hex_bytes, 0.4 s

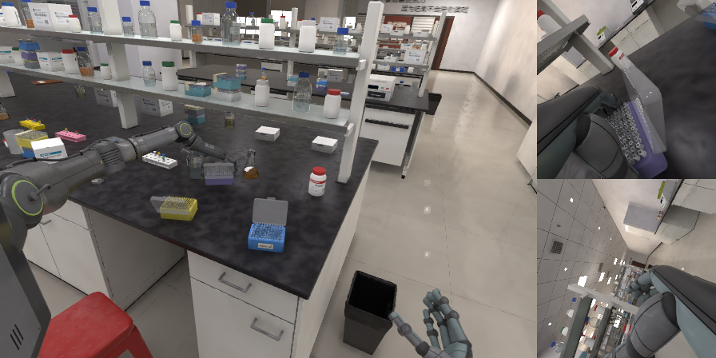R 337 511 410, -43 -37 82, 88 0 47, 108, tips 18 -7 148, 25 118 149, 5 118 149, -15 119 145, -32 115 126. L -193 600 1144, 13 99 10, -98 14 -12, 114, tips 17 14 146, 25 -128 146, 5 -124 148, -15 -124 145, -33 -119 125. Camera 669, 2 47 88, 100 -4 0

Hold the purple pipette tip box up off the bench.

9A87FD8AB8008008000E28008008008008008008008008008008008008008008007DB7C263E8008008000E47F97C77F77FE83380A80081380A800800800800800800
